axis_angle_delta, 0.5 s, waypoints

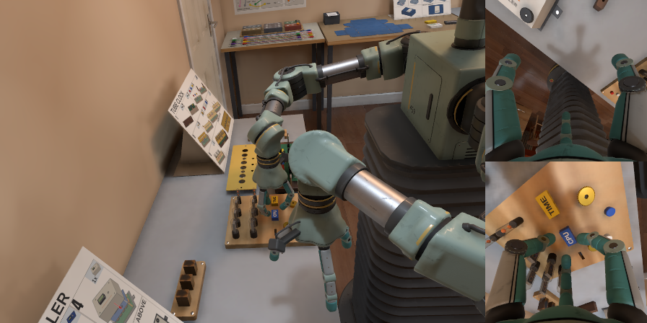R 480 19 57, 0 0 -100, -49 87 0, 39, tips 0 -28 147, 24 14 146, -24 14 146. L 394 362 201, 0 0 -100, 94 -34 0, 142, tips 0 82 147, 71 -41 147, -71 -41 147. Base. Camera 445 815 732, 11 -83 -54, -99 -5 -11

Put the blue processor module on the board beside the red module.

right position: 0.1 -0.1 -2.7; rotation: -0.09 0.10 -0.99 0.5; gripper: 4.0; index: 0.0 0.0 0.0; middle: 0.1 -0.1 0.0
left position: 0.0 0.0 0.0
base: 0.0 0.0 0.0
